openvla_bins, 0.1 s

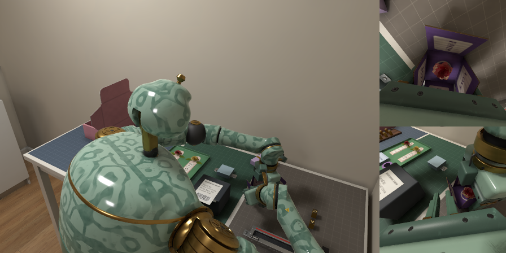R 225 241 1031, -19 13 97, 93 -28 22, 15. L 296 264 1103, -1 87 48, 33 46 -83, 81. Base. Camera 779, 1 -87 -49

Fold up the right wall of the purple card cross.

134 126 129 130 128 128 35 128 128 128 128 128 128 177 128 128 128
